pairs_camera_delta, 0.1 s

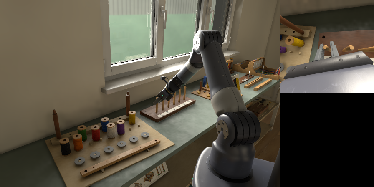R 100 53 1299, -55 58 60, 52 -32 79, 22. Base. Camera 649, 1 -92 -38

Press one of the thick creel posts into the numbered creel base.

position x=+8 y=-12 z=-10 rotation rx=+0.0 ry=+0.1 rz=-0.1 | base forward=+0 left=+0 turn_left=+0.0
